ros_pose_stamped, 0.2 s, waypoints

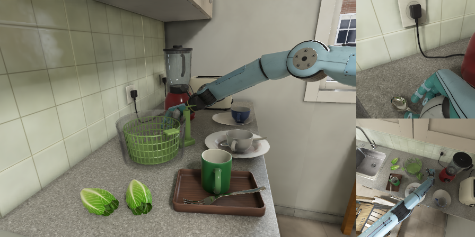R 525 799 35, -54 40 -74, 60 80 -1, 8, tips 15 30 124, 16 63 126, 6 43 74, -9 40 66, -21 39 59. Camera -268 469 370, 90 30 -33, 31 -95 -3
pose: {position: {x: 0.5254, y: 0.7991, z: 0.0352}, orientation: {x: -0.299, y: -0.884, z: -0.111, w: 0.341}}
gripper: {position: 0.0083}
thumb: {thumb_x: 0.0151, thumb_y: 0.0301, thumb_z: 0.1244}
index: {index_x: 0.0156, index_y: 0.0632, index_z: 0.1256}
middle: {middle_x: 0.0064, middle_y: 0.0434, middle_z: 0.0742}
ring: {ring_x: -0.0095, ring_y: 0.0399, ring_z: 0.0660}
little: {little_x: -0.0212, little_y: 0.0394, little_z: 0.0595}

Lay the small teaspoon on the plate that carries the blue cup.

pose: {position: {x: 0.5210, y: 0.8030, z: 0.0175}, orientation: {x: -0.299, y: -0.884, z: -0.112, w: 0.342}}
gripper: {position: 0.0084}
thumb: {thumb_x: 0.0153, thumb_y: 0.0300, thumb_z: 0.1244}
index: {index_x: 0.0155, index_y: 0.0636, index_z: 0.1256}
middle: {middle_x: 0.0063, middle_y: 0.0435, middle_z: 0.0734}
ring: {ring_x: -0.0095, ring_y: 0.0400, ring_z: 0.0654}
little: {little_x: -0.0211, little_y: 0.0394, little_z: 0.0595}
